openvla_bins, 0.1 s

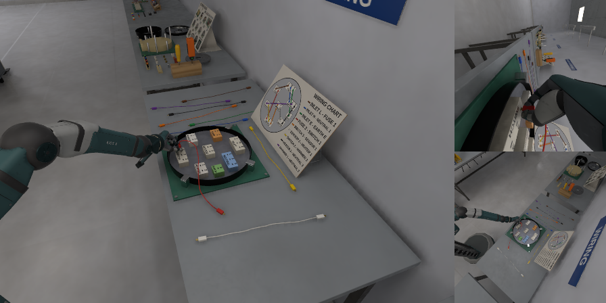R -197 -16 1108, 61 37 70, -23 -75 61, 0, tips 13 37 124, 17 57 126, 7 45 62. Base. Camera 766, 0 -76 -65

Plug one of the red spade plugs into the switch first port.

128 129 128 130 128 129 0 128 128 128 128 128 128 128 128 128 128 128 128
